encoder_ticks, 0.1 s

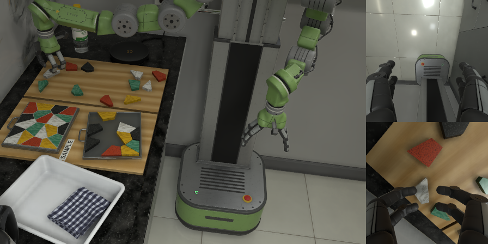R joints 86 38 28 33 137 124 -1, 118 -774 48, 0 1 -100, 62 79 1, 35, tips 18 -26 130, 18 25 131, -18 25 131, -18 -25 131. L joints -22 -37 71 76 123 144 -125, 380 76 26, 0 0 -100, 0 -100 0, 126, tips 18 74 147, 18 -74 147, -18 -74 147, -18 74 147. Torso joints 709. Base. Camera 1406 -172 978, -75 -3 -66, -10 99 7
3031,2477,2370,2429,3606,3461,2032,35,18,-26,130,18,25,131,-18,25,131,-18,-25,131,1802,1632,2857,2918,3448,3687,621,126,18,74,147,18,-74,147,-18,-74,147,-18,74,147,709,0,0,2048

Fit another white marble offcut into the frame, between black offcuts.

3037,2502,2338,2420,3624,3422,2031,35,18,-25,131,18,25,131,-18,25,131,-18,-25,131,1802,1632,2857,2917,3448,3687,621,126,18,74,147,18,-74,147,-18,-74,147,-18,74,147,709,0,0,2048
